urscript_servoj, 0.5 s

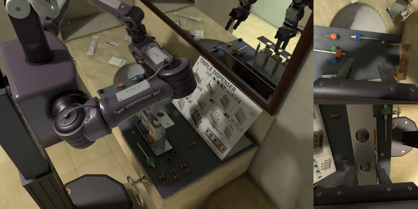R joints 108 12 -111 102 -70 13 89, 427 -5 216, 0 0 -100, -100 0 0, 47. L joints 119 42 -130 103 -68 -2 57, 535 278 230, 23 19 -95, 97 -2 23, 60. Torso joints 786. Base. Camera 31 -716 1080, 35 58 -73, 87 -50 1
servoj([1.8854, 0.2166, -1.9434, 1.7796, -1.2137, 0.2303, 1.5461]) # right
rq_move(145) # right
servoj([2.0732, 0.7332, -2.2663, 1.7988, -1.1895, -0.0280, 0.9929]) # left
rq_move(116) # left
set_torso([0.786])
set_base([0.000, 0.000, 0.0000])

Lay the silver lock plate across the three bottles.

servoj([1.8517, 0.1910, -1.9619, 1.7937, -1.1844, 0.1932, 1.5832]) # right
rq_move(168) # right
servoj([2.0745, 0.7345, -2.2659, 1.8017, -1.1904, -0.0287, 0.9943]) # left
set_base([0.000, 0.000, 0.0002])
